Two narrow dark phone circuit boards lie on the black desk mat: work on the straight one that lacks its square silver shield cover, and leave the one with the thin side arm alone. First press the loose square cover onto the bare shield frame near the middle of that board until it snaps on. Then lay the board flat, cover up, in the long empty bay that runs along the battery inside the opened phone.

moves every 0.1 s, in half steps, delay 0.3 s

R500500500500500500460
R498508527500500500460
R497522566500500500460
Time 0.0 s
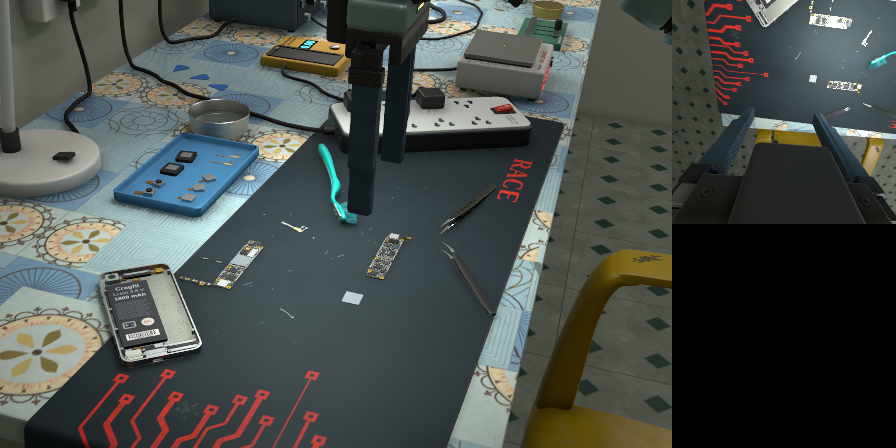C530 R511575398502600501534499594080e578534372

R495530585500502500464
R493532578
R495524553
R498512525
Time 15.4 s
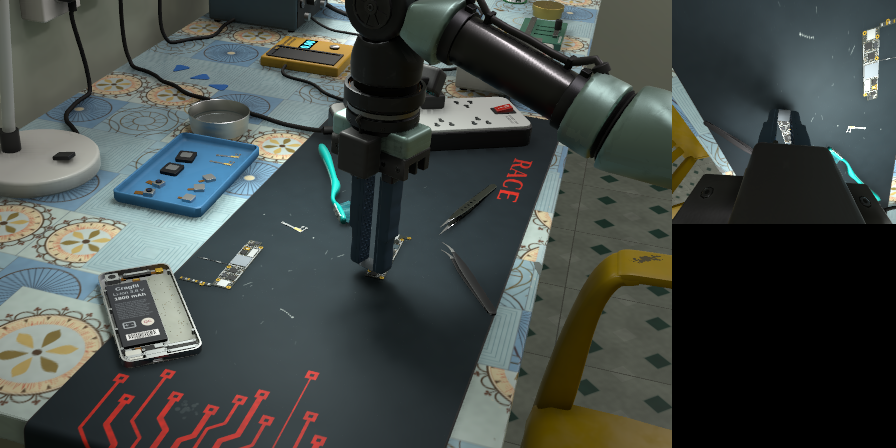C530 R513612426500600502430498571016e574561383

R510500522500576500500
R510502522501574498500
R508504520501562498500
R506506515500548500500
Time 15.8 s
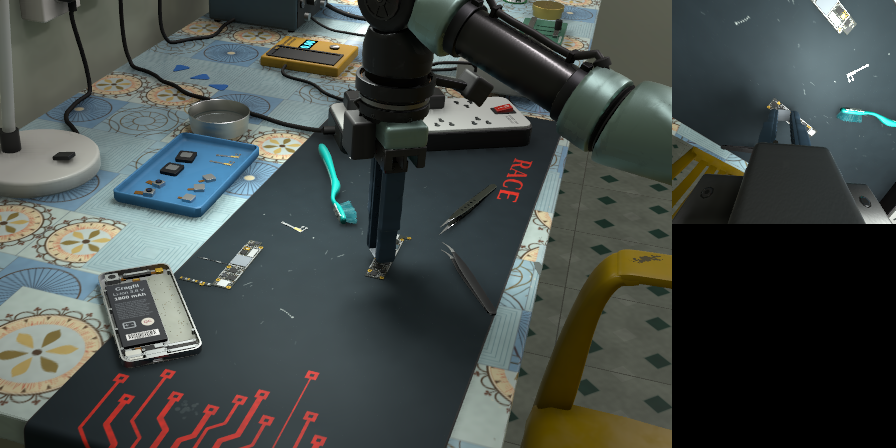C530 R516611432501600502482499598016e574560384

R504508508500528500500
R501510504500512500500
R499508502
hold
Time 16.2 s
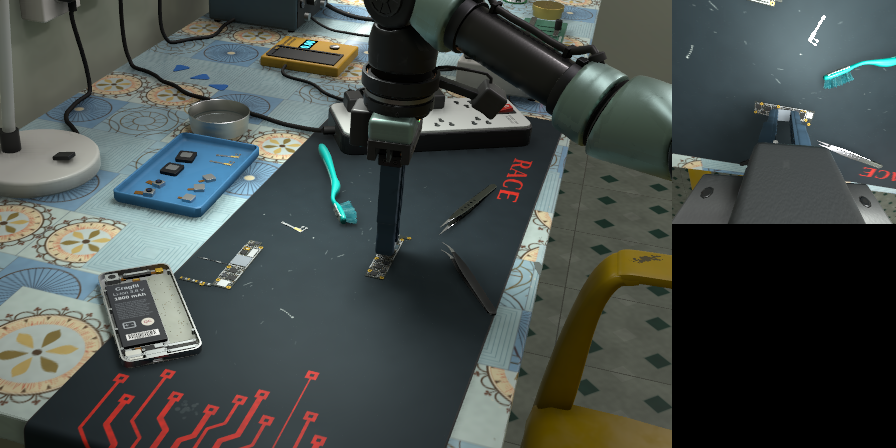C530 R518612436502600501529499596016e572559385

hold
R503502499
R503504499
R500506500
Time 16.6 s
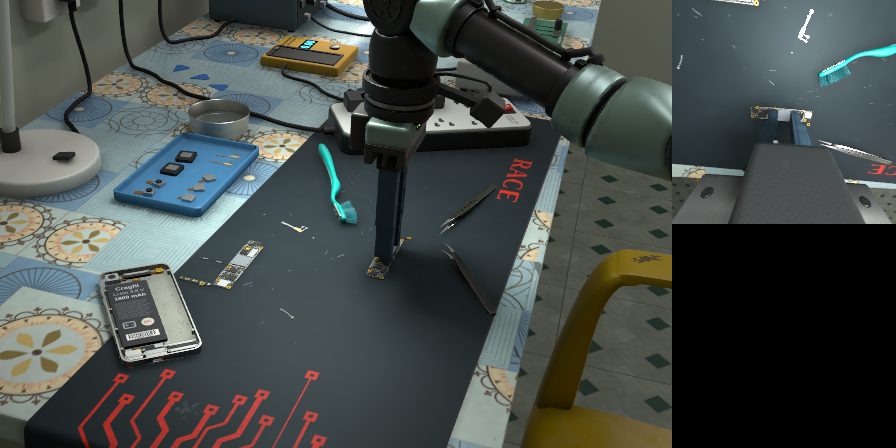C530 R518614436502600501535499594016e572559385

R500506500
R500506500
R502508501
R502510501
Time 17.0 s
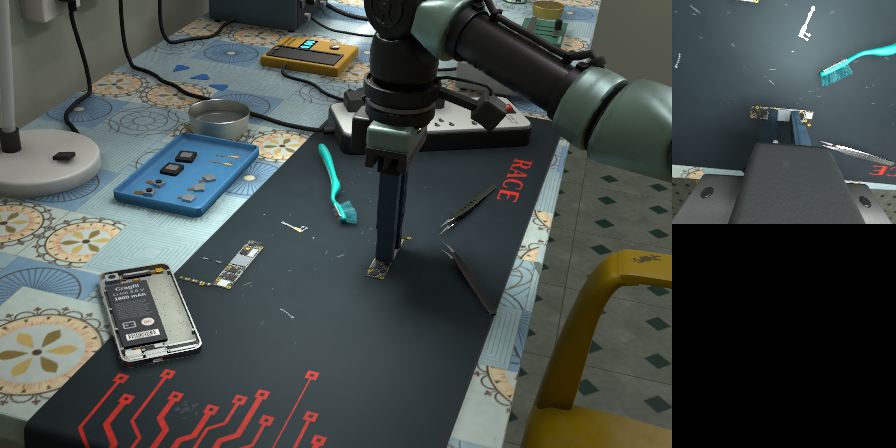C530 R518615436502600501534499594016e573560385

R502508501
R502502501
R503494499
R501484498
R498478499
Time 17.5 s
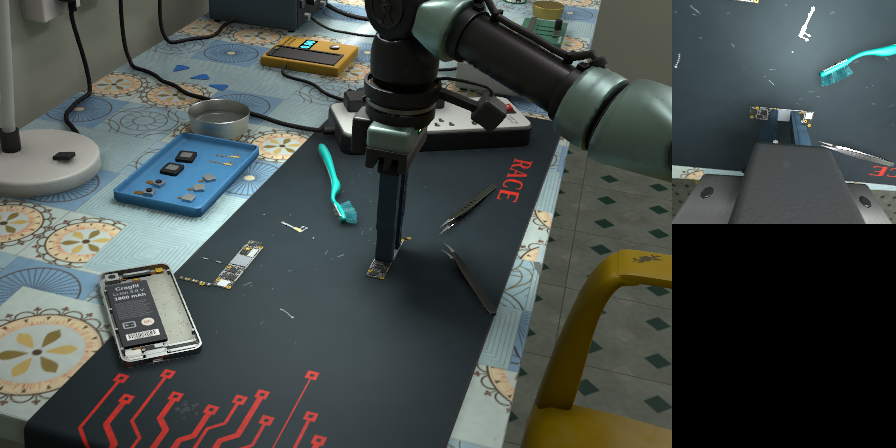C530 R518615436502600501534499594016e573559385

R498484499
hold
hold
hold
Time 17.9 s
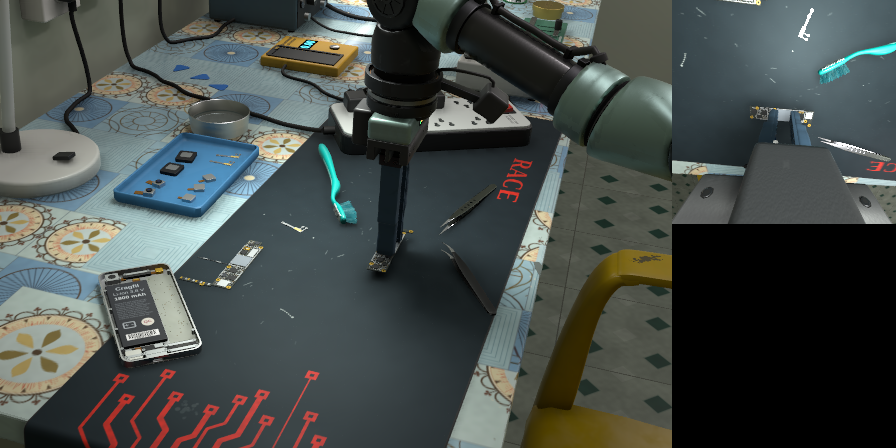C530 R519612436502600501534499594016e573559385

R487492494500520500500
R472484484500542500500
R458486475500560500500
R449492470500572500500
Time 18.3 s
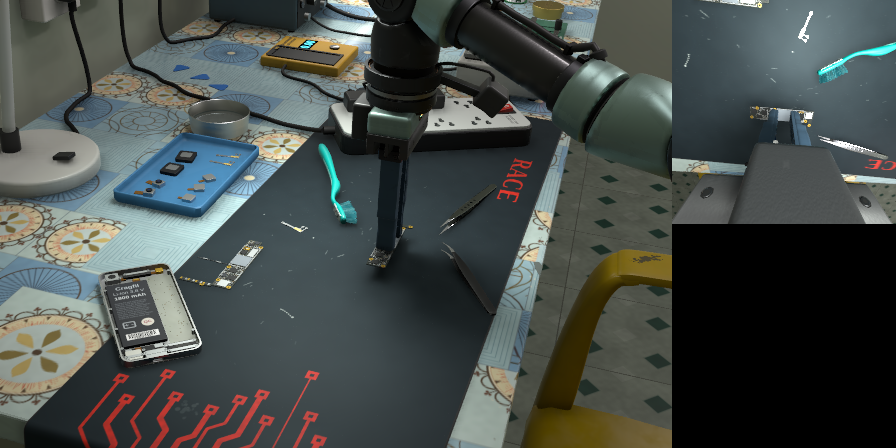C530 R518611436502600501536499593016e572559385

R447496470500576500500
R448498472501576503500
R449500470501578503500
R447500470500578500500
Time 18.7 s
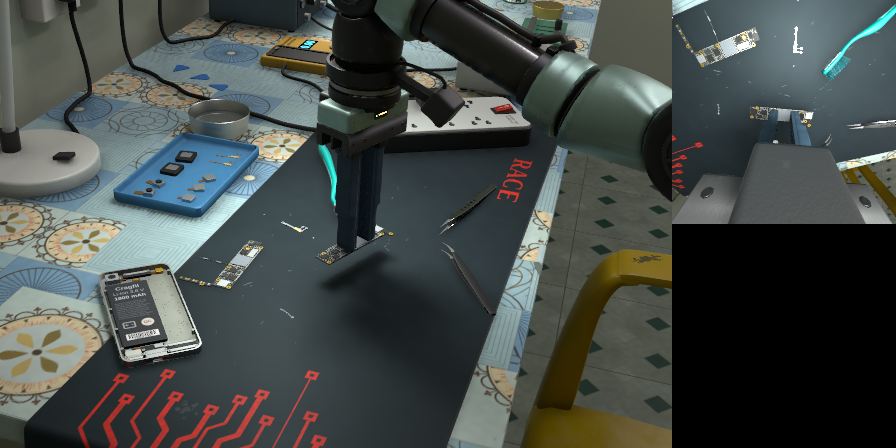C530 R509608430503600500575498566016e567557384

R446498472500578500500
R446498472499578502500
R447498470499578502500
R447500470500578500500
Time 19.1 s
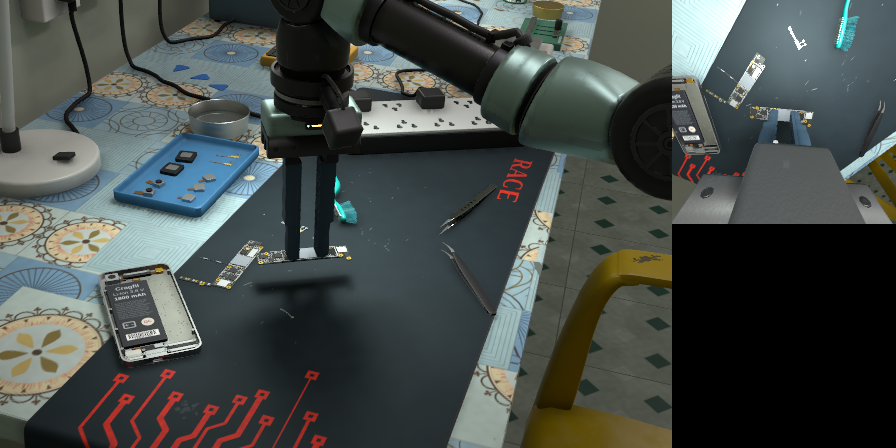C530 R497608423502600499599498513016e560554382

R445500469500578500500
R447500468500576500500
R449500468500576500500
R451500471501576503500
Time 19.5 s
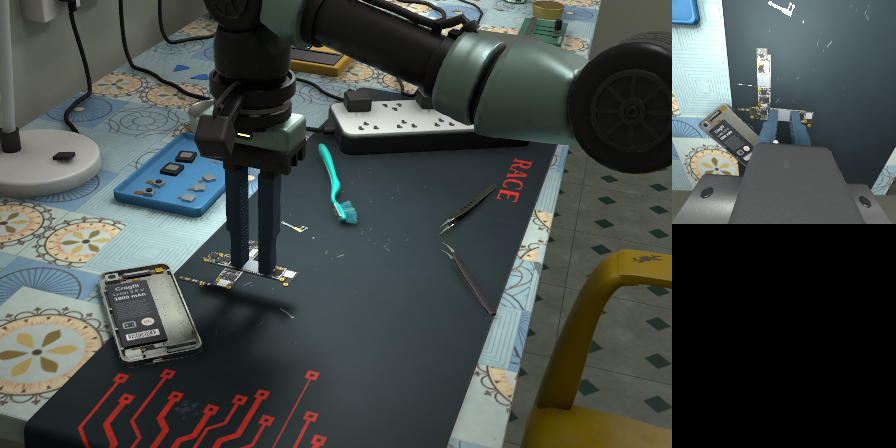C530 R485608416501600498589498455016e551549379

R458504475501564503500
R468510481500546500500
R480516489500528500500
R491520495499514502500
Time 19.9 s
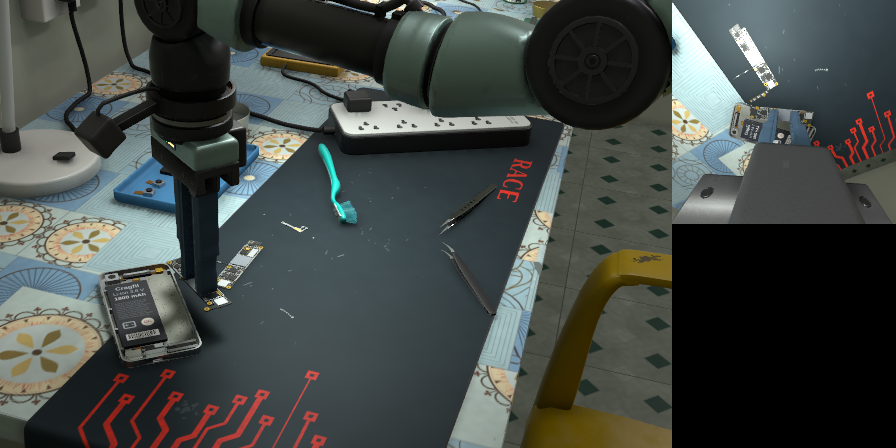C530 R474608409499600498551499414016e542541377

R498514499
hold
hold
hold
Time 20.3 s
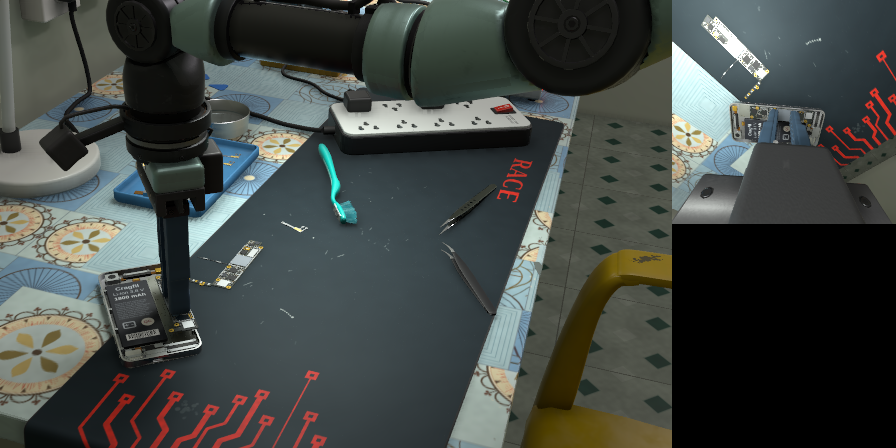C530 R470612406499600498534498406016e538537377

R497500497
R496502494
R497504497
hold
R500502500
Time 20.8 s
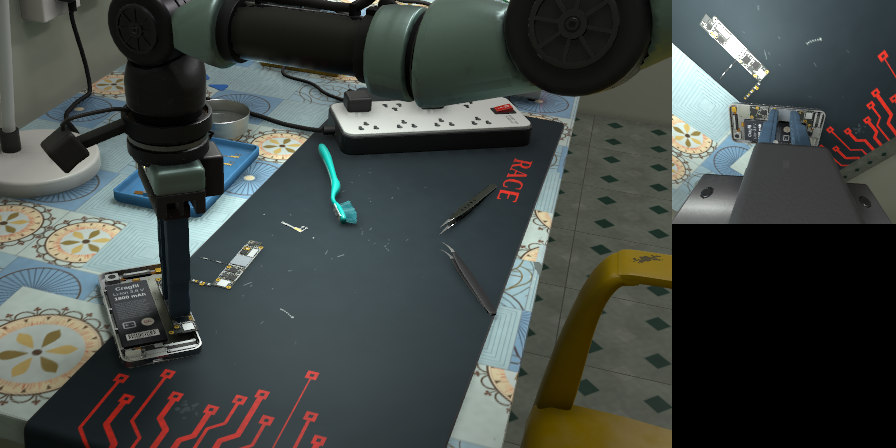C530 R470612406499600498534498406016e538537377

R500502500
hold
hold
R500502500
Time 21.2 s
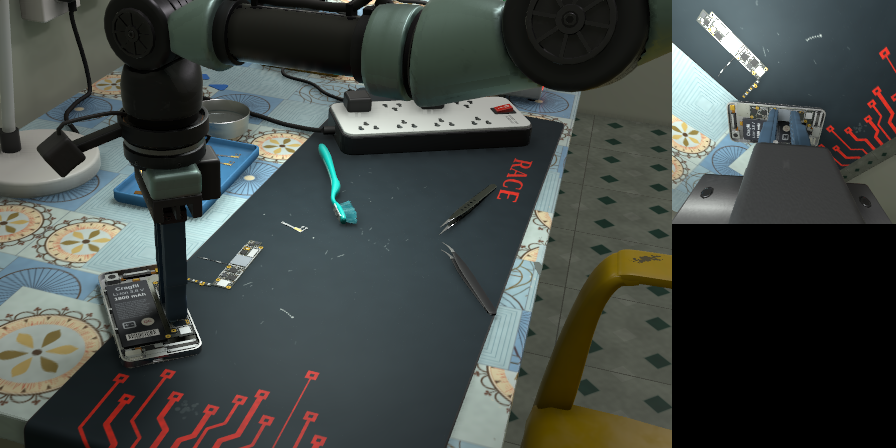C530 R470613406499600498534498406016e538536377

R500506500
R502508501
R502506501
hold
R498500499
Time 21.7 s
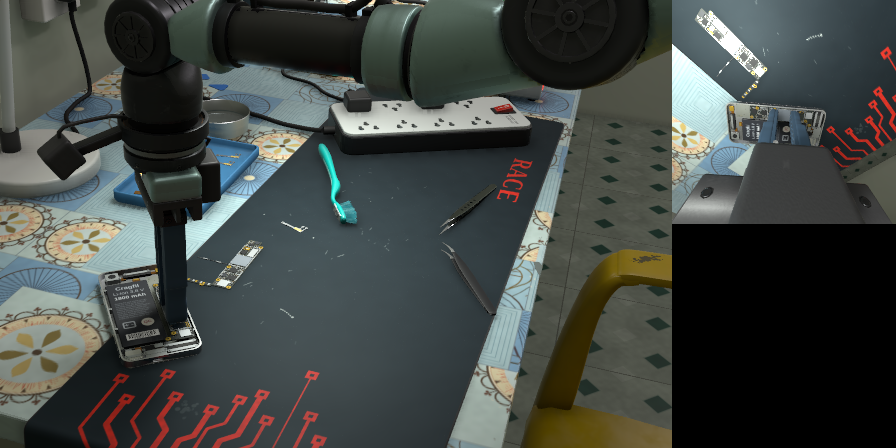C530 R470614406499600498534498406016e538536378

hold
hold
hold
R500500500501500498514
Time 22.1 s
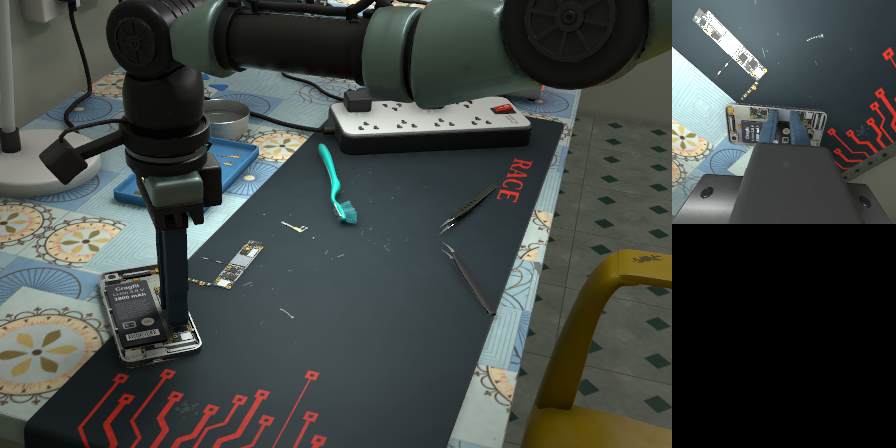C530 R470614406499600498534498406016e538536378

R500500500501500498503
R500496500
R500490500
R501476498499500502526
R501458498
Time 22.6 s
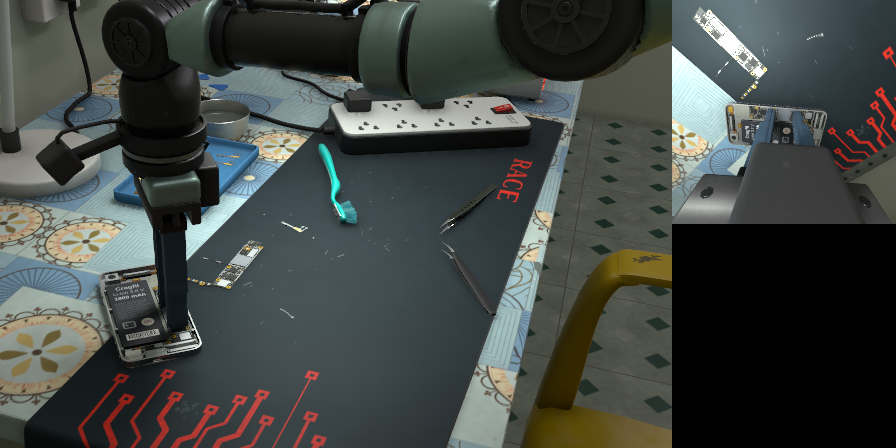C530 R470614406499600498534498406019e537535378

R500450500
R500448500
R500458500501500498500
R500474500
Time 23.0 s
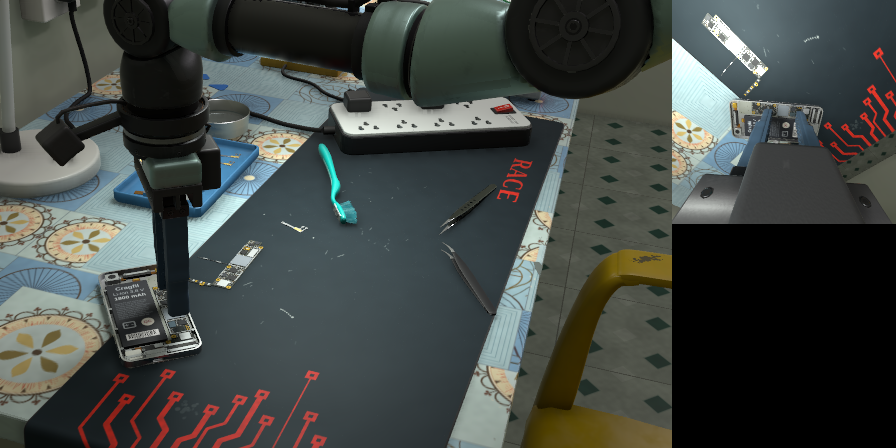C530 R470609406498600498534499406039e539537376

R499488502
R500496500
hold
hold
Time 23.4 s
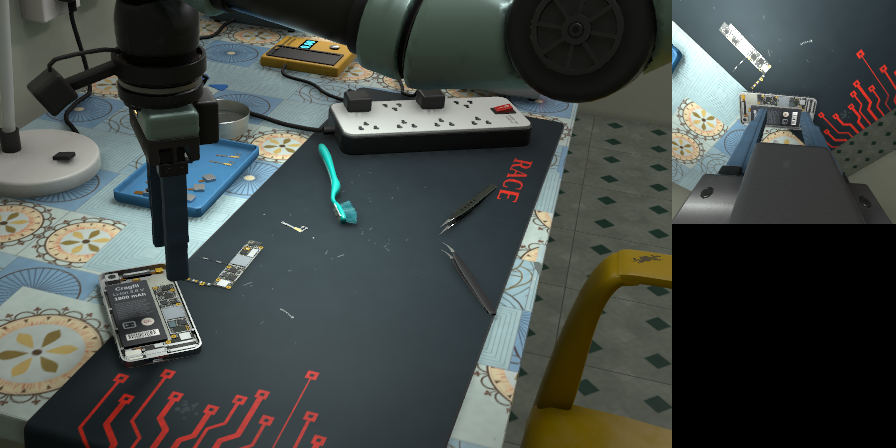C530 R470600406499600498534499406045e538537375

hold
hold
hold
hold
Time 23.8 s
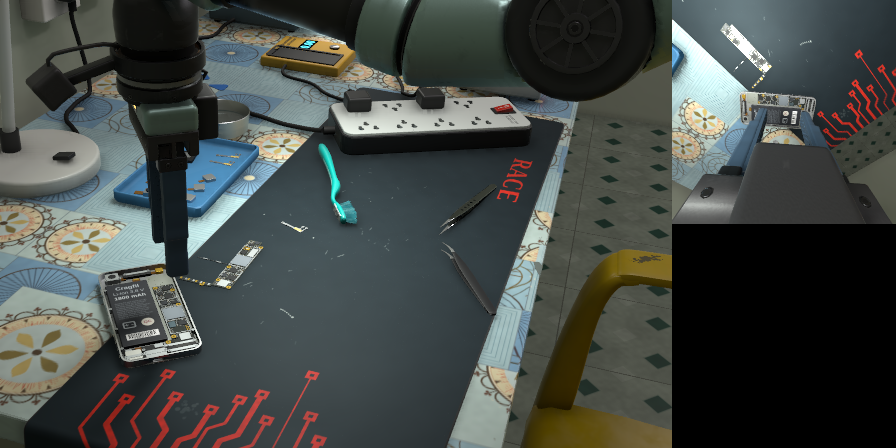C530 R470599406499600498534499406045e538537375

hold
hold
hold
hold
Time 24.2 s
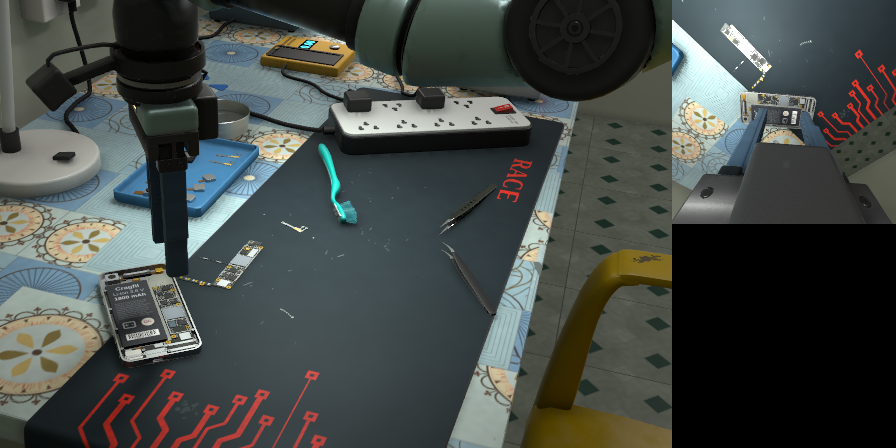C530 R470599406499600498534499406045e538537375

done
